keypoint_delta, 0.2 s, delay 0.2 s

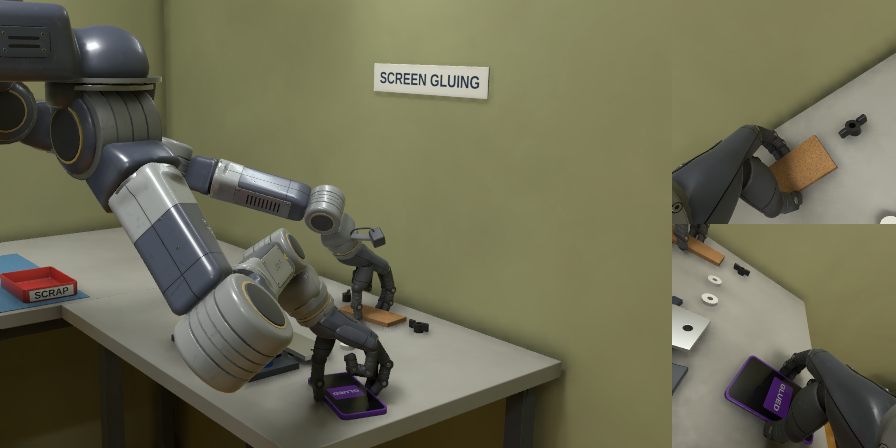R 25 486 1147, 0 100 0, 94 0 35, 68, tips 14 4 125, 24 86 125, 6 87 125, -10 40 63, -21 39 57. L 76 484 1525, 0 100 1, -70 1 -72, 51, tips 15 -12 124, 24 -78 125, 6 -78 125, -9 -40 59, -21 -40 53. Base. Camera 500, 0 20 98, 100 -2 0

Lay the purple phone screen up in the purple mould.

R500487499515501505486500494t501513500i499493500m500497500r500500496l500500497 L500488500511501510490501489t501488499i500505499m499506499r499498498l500499498 B500500500
